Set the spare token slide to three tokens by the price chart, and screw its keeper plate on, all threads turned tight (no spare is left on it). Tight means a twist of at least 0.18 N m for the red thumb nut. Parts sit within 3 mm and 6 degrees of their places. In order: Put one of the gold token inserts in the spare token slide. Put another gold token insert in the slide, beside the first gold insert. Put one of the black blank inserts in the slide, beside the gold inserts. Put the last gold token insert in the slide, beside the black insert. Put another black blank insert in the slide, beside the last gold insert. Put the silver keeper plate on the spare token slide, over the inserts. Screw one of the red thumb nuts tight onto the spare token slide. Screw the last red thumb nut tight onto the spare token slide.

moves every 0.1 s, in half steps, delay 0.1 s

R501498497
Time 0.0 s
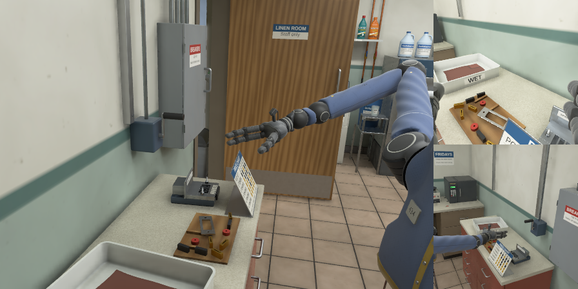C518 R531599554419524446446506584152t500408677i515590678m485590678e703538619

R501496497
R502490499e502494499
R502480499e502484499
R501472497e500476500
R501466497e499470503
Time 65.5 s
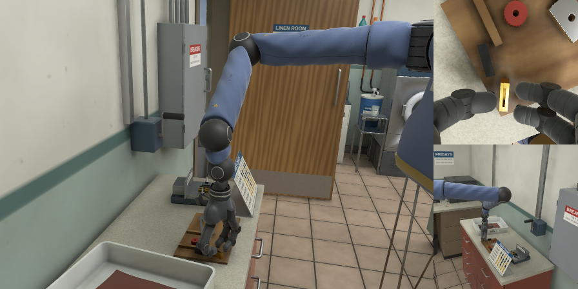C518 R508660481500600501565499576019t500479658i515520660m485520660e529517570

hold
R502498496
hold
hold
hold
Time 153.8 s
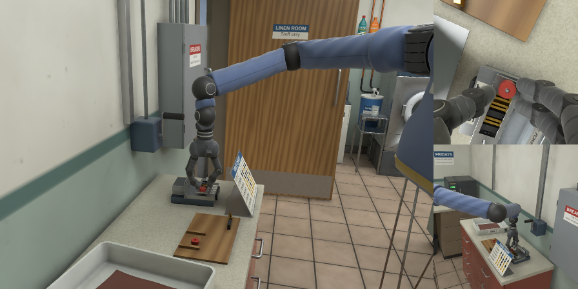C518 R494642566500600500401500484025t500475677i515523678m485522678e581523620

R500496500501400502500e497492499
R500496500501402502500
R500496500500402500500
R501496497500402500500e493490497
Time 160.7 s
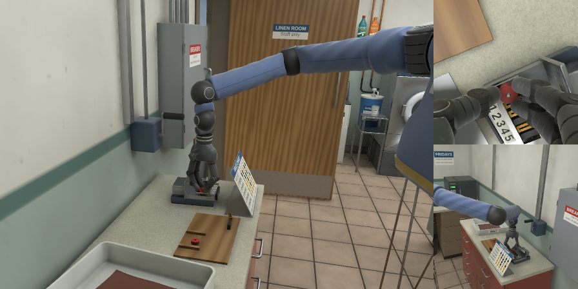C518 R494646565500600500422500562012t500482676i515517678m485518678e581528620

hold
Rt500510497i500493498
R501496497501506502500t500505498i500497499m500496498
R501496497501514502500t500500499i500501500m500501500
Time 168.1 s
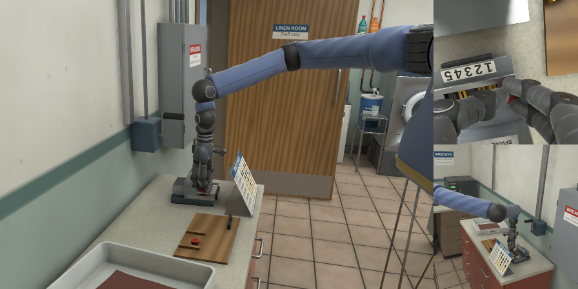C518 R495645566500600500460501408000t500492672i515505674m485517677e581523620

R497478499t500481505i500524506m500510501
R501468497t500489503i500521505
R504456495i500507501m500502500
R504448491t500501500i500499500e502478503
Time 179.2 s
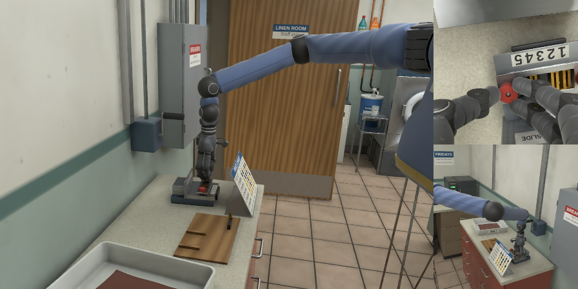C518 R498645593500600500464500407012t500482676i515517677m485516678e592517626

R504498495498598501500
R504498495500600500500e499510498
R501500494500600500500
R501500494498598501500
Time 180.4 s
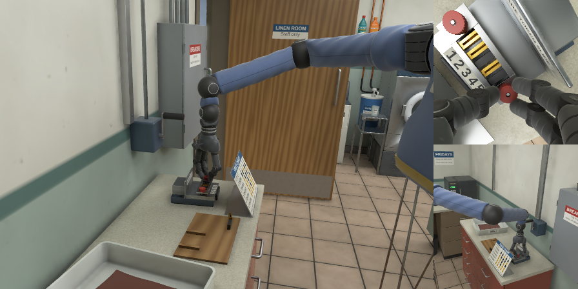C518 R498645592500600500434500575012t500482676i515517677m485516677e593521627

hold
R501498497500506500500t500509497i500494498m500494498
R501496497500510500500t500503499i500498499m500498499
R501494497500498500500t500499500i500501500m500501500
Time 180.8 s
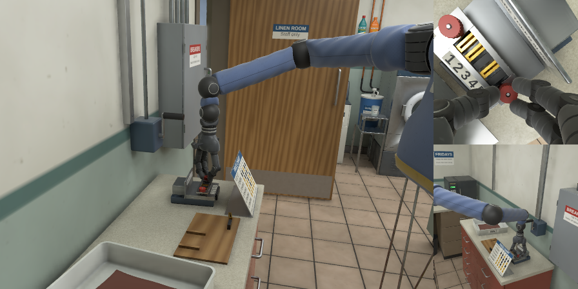C518 R498645592500600500438500578012t500482676i515517677m485516677e593521627

R501490497500478500500t500498500i500502500m500502500
R502486499501446502500t500497500i500503500m500503500
R503482498501418502500t500497500i500503500m500503500
R504484500503404501500i500501500m500503500e494490499
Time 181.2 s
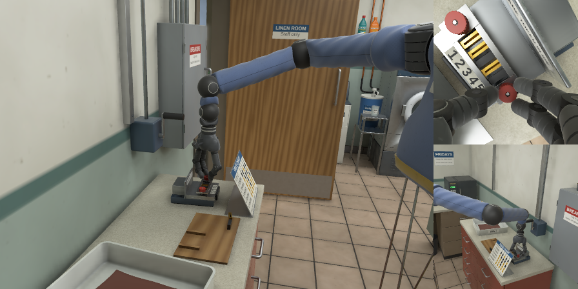C518 R498644592500600500426500567017t500479676i515520677m485519678e594521627

R503486498502402499500t500498500i500501500m500503500e494486499
R502488499500402500500i500501500e494488499
R503492501500402500500t500499500e497492499
R503494501502402499500
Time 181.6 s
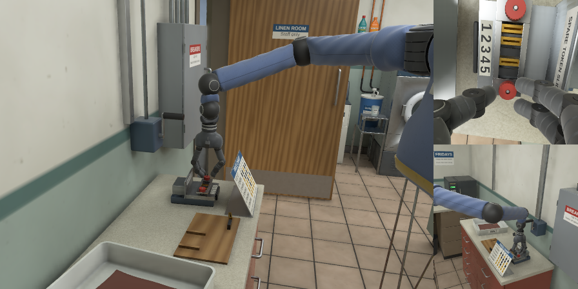C518 R498642592500600500400500503023t500476676i515521677m485522678e594518627

R501496502503402501500i500501500
R500496500501402502500
R502498499500402500500e491494496
R502498499502402499500
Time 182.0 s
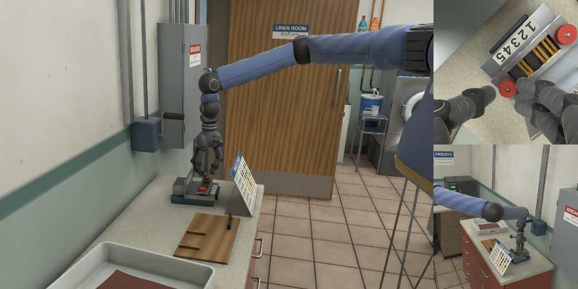C518 R498642593500600500423500437024t500476676i515522677m485522678e594517627

R499496498503402501500
R499496498500402500500
R499496498500402500500e491494496
R499496498501402502500
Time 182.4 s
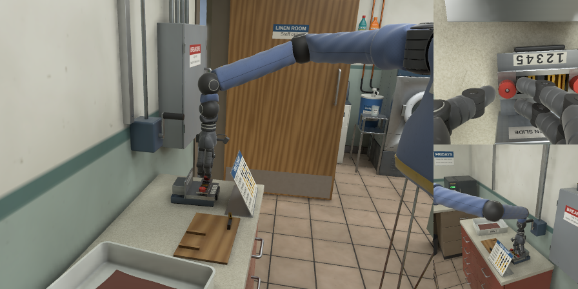C518 R498642593500600500475500403024t500476676i515523677m485522678e593515627

R501496497501404502500
R502496496502402499500e487490494
R502496496502402499500
R500494496501402502500
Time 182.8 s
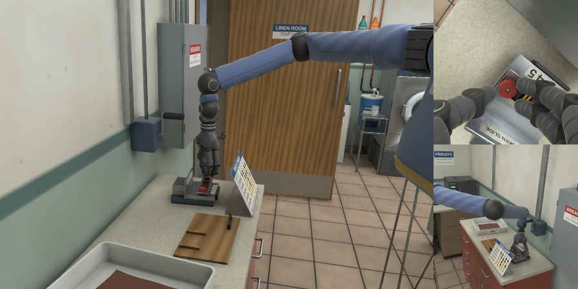C518 R497642593500600500544500410024t500476676i515523677m485522678e591513626

R502498496501404502500
R502496496501404502500e489490498
R500496496500402500500
R500496496500402500500
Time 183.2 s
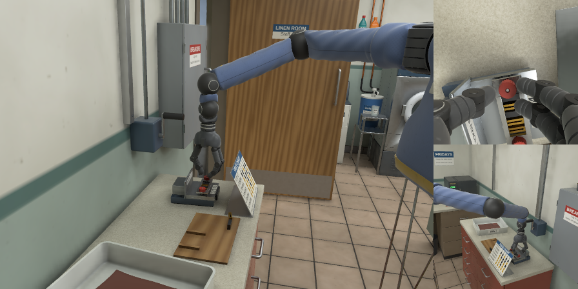C518 R497642593500600500595500470024t500476676i515523677m485522678e591511626

R504498495503402501500
R504496495501402502500e493488497
R504496495500402500500
R502496496500402500500
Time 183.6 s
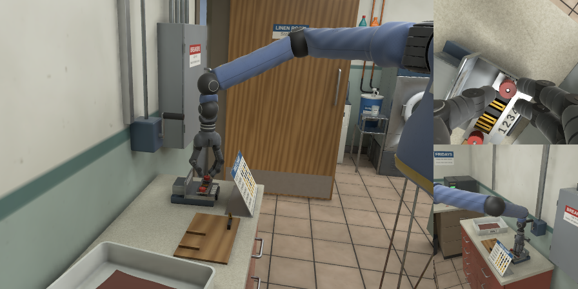C518 R497642592500600500595500532024t500476676i515523677m485522678e590509626

R504498495501402502500
R505496497501404502500
R505500497503404501500
R503502498502404499500e487488494
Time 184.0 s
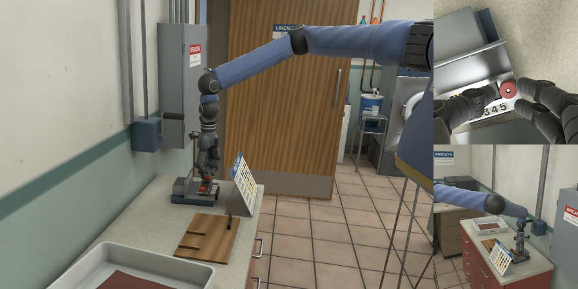C518 R497642592500600500543500590024t500476676i515523677m485522678e589507625

R503504498500414500500
R503504498500432500500
R504502500500460500500
R503500498500484500500
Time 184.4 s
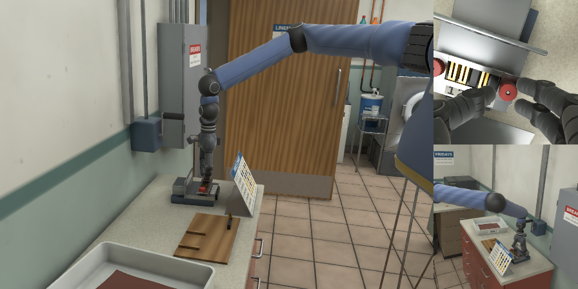C518 R497643592500600500488500599024t500476676i515523677m485522678e588505625

hold
hold
R501500497t500502500i500499500m500498500
R501506497501502502500t500505500i500496500m500496500
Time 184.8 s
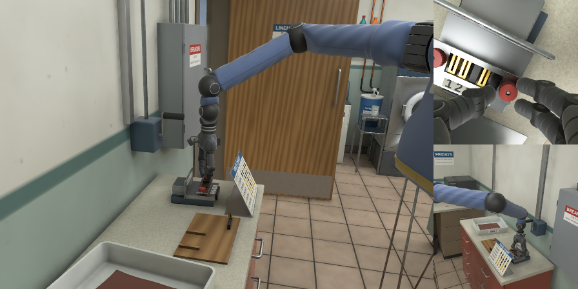C518 R498644592500600500476500597024t500476676i515523677m485522678e588505624

R501506497500512500500
R502500496500528500500t500505500m500496500
R501496497500558500500t500505500i500496500m500501500e497506499
R502498499500584500500t500499500
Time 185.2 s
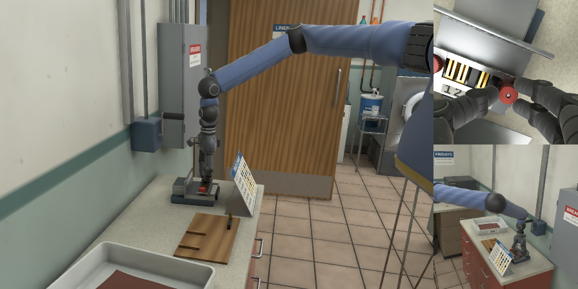C518 R497645592500600500486500599017t500480677i515519678m485520678e587506624

R500498500500598500500t500503499i500499500m500497499
R502498499500600500500t500507497i500497499m500492498e498512501
R502496499500602500500t500512495i500495498m500490497
R502496499500602500500i500494497
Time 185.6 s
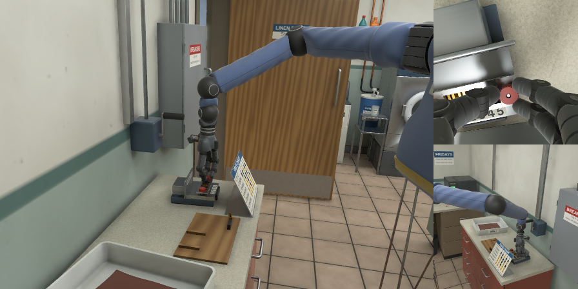C518 R497645592500600500550500587014t500481677i515517678m485519678e588508625

R502496499498602501500t500512495i500493497
R503496498498600501500t500511496i500494498m500491497e501514502
R504496500500600500500
R503496498499600498500
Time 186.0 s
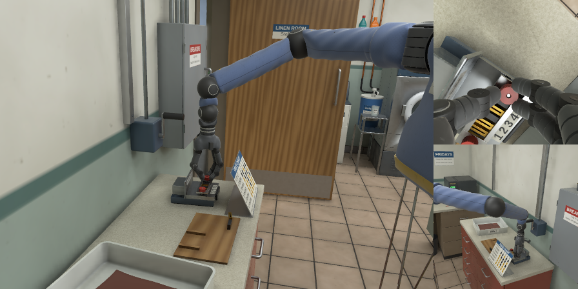C518 R497645593500600500595500530013t500483676i515517677m485519678e589511625

R503496498499602498500
R503496498500600500500e497510499
R505496497500600500500
R505496497500602500500
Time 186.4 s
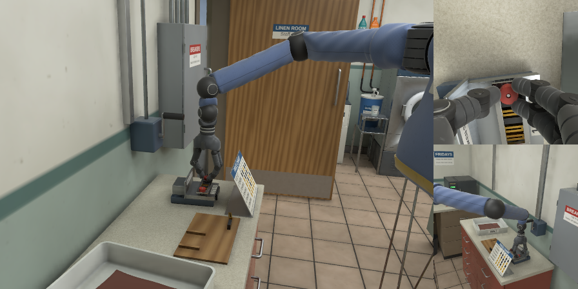C518 R497645593500600500591500459013t500482676i515517677m485519678e590513626

R505496497498602501500
R504496495498600501500e500510500
R504496495500600500500
R502496496499602498500
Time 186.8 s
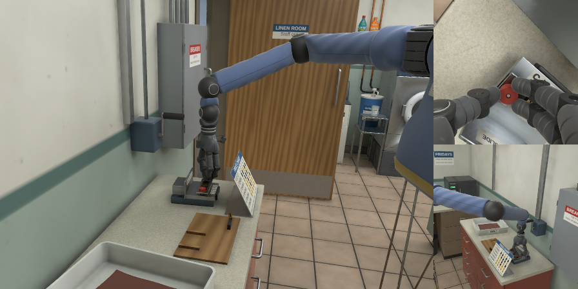C518 R497645594500600500548500412013t500482676i515516677m485519678e592515626

R502496496498600501500e503510501
R502496496498598501500
R502496496500596500500
R502496496500596500500
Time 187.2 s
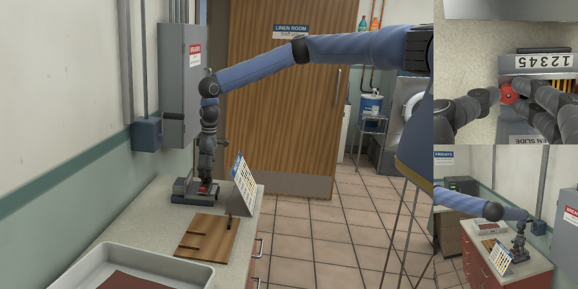C518 R498645593500600500477500403013t500482676i515516677m485519678e592517627

R501496494498598501500e503508501
R501496494498598501500
R501496494500598500500
R501496494500596500500
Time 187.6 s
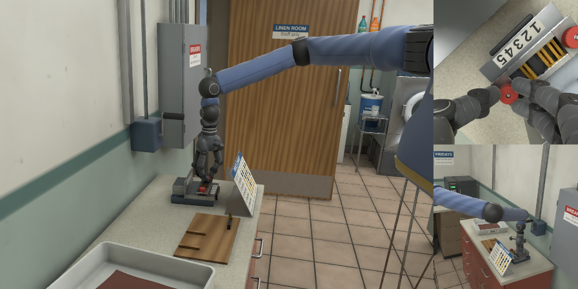C518 R498646593500600500419500441013t500482676i515516677m485519678e593519627

R500496496498596501500e496508498
R500496496498596501500
R500496496500596500500
R501496497500596500500
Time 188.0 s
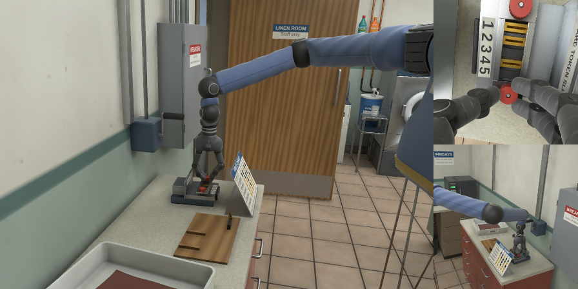C518 R498646592500600500401500516013t500482676i515516677m485519678e593520627

R501496497500588500500e496506498
R501496497498572501500
R502496499500546500500
R502496499501520502500
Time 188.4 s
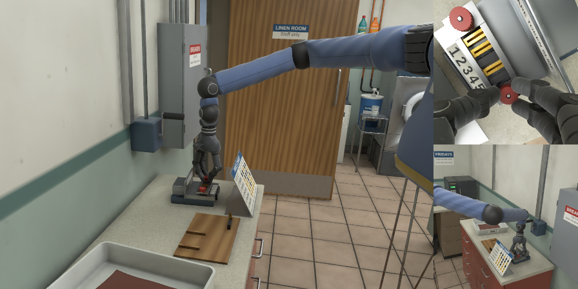C518 R498646592500600500430500571012t500482676i515516677m485519678e593522627

hold
R502496499500500500500
hold
hold
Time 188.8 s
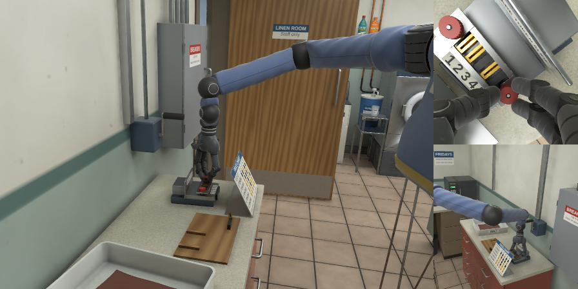C518 R498646592500600500436500577012t500482676i515516677m485519678e593522627

R503496498500504500500t500505498i500498499m500496499
R503494498500510500500t500499500i500501500m500501500
R502492499500504500500t500498500i500502500m500502500
R504490500501486502500t500497500i500503500m500503500
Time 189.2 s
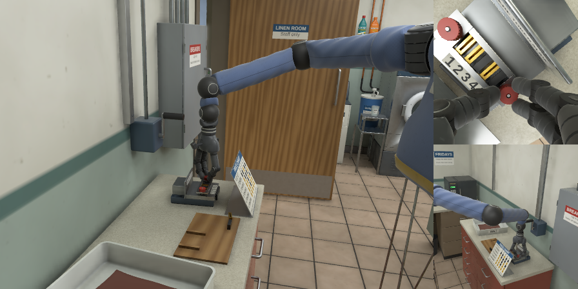C518 R498645592500600500440500580014t500481676i515517677m485519678e593522627

R504486500501456502500t500497500i500503500m500503500
R504486500500426500500m500501500
R503486498502408499500t500498500e494488499
R502486499502404499500t500498500i500502501e494484499
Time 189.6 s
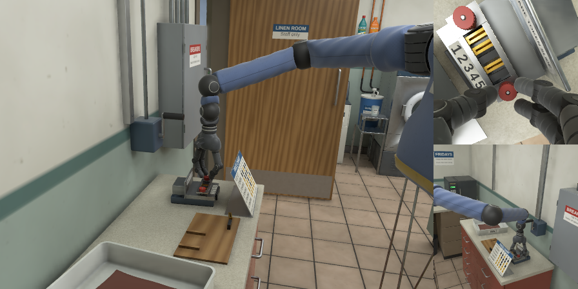C518 R498644592500600500419500559021t500478677i515520677m485522678e594521627

R502484499501402502500m500501500
R503490501500402500500
R503494501502402499500i500501500
R500496500502402499500e490496495
